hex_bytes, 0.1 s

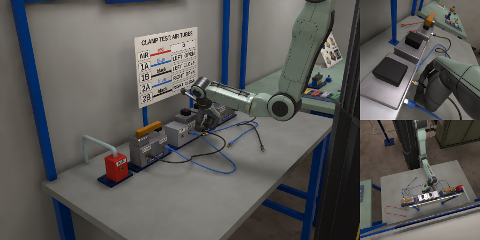R 85 638 1399, -28 96 -2, 68 21 71, 0, tips 22 43 128, 26 68 130, 8 54 76, -14 51 68. Base. Camera 689, -1 38 92, 100 2 0

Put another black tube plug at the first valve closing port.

8088037FF800800800FEF800800800800800800800800800800800800800800800
